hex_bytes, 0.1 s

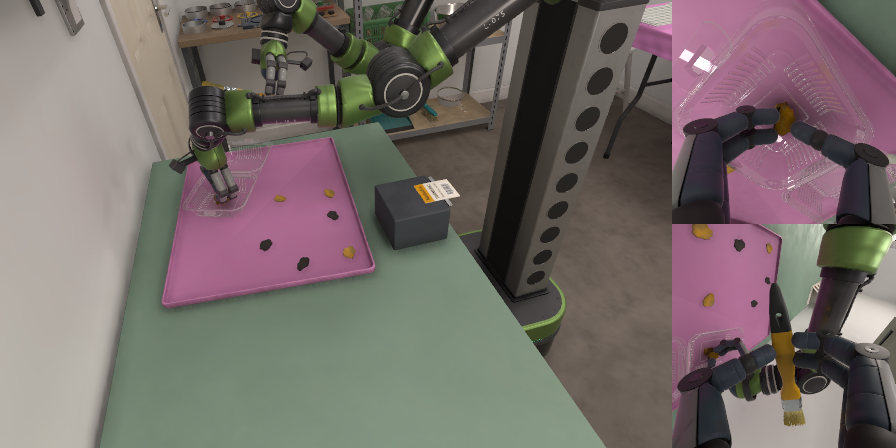R -157 363 837, 3 42 -91, 34 -86 -39, 15, tips 0 -17 129, 12 16 130, -12 15 130. L -297 551 777, 0 100 0, -61 -1 79, 11, tips 0 15 129, 12 -13 131, -12 -13 130. Base. Camera 1411, -5 64 77, 100 7 0

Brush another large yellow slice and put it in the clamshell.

800800800800800800FFC800800800800800800800800800800800800800800800FFF80081B8068007EA80C8007E4801800800800
